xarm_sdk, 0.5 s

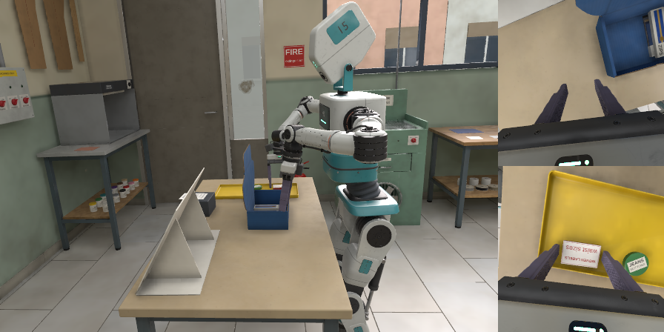R 311 -299 820, 1 17 -98, 100 -4 0, 94. L 345 280 947, 17 -5 -99, -26 -97 0, 60. Base. Camera 448 1474 1427, 1 -96 -27, -100 0 -5
right.set_servo_cartesian([311.0, -298.6, 819.5, 180.0, -10.0, 87.6])
right.set_gripper_position(626)
left.set_servo_cartesian([345.0, 279.8, 946.9, 179.9, -9.9, -15.0])
left.set_gripper_position(396)
base.move(0.0, 0.0, 0.0)

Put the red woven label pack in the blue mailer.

right.set_servo_cartesian([310.3, -298.7, 819.6, 179.9, -10.0, 87.6])
right.set_gripper_position(586)
left.set_servo_cartesian([345.1, 279.8, 947.0, 179.9, -9.9, -15.0])
